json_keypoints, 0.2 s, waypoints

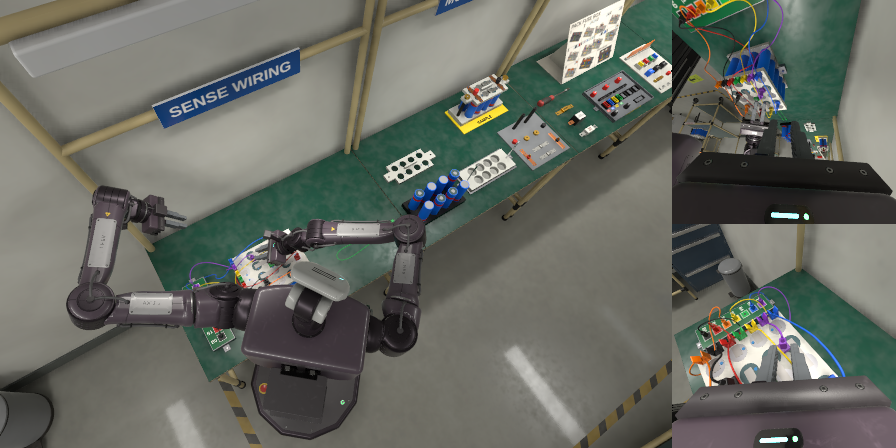R 331 235 205, -11 71 -70, 99 15 1, 18. L 336 469 367, 23 -63 -74, 94 34 0, 18. Base. Camera -138 -26 1560, 43 1 -91, 16 -99 7
{"right": {"points": [343.7, 150.1, 288.2, 312.2, 232.3, 204.4, 349.7, 238.2, 204.7]}, "left": {"points": [309.3, 544.8, 456.0, 354.5, 475.9, 366.6, 318.3, 462.9, 366.6]}, "base": [0.0, 0.0, 0.000]}

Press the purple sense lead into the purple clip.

{"right": {"points": [340.7, 116.8, 314.4, 321.8, 201.4, 228.9, 362.8, 201.0, 229.3]}, "left": {"points": [308.8, 543.3, 457.0, 354.1, 474.6, 367.5, 317.9, 461.6, 367.5]}, "base": [0.1, 0.0, 0.000]}
